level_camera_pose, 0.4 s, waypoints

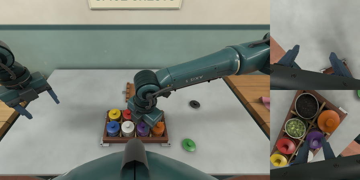R 29 424 227, 0 100 0, 71 0 -70, 32. L -325 353 257, 1 100 0, 71 0 71, 80. Base. Head 0 46. Camera 502, 0 72 70, 100 0 0
R507606307500600500571500430032 L419588314501600500571500571080 B500500500 E500500

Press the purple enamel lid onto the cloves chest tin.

R512597305500600501571500430032 L419588314500600500571500570080
